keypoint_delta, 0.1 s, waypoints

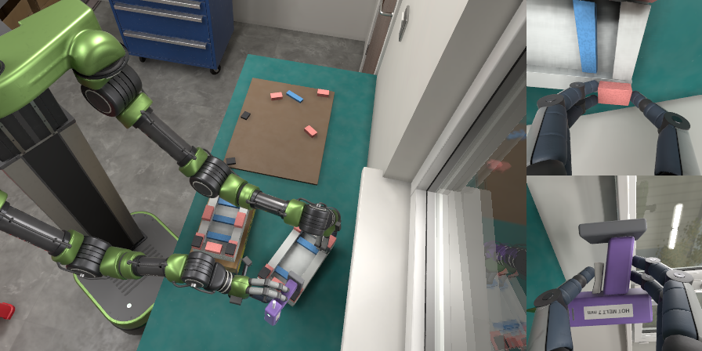R 56 1071 300, 97 0 -22, 0 -100 0, 48, tips 0 -36 146, 12 31 147, -12 27 147. L 230 1235 532, 17 98 -12, 58 0 82, 43, tips 0 30 146, 12 -29 147, -12 -30 147. Base. Camera 1302, 1 84 54, 100 -1 0

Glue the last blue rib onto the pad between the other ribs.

R500499500499484500500516501t500506499i500497500m500497499 L500505500497499497503500504t500499500i500502499m500500499
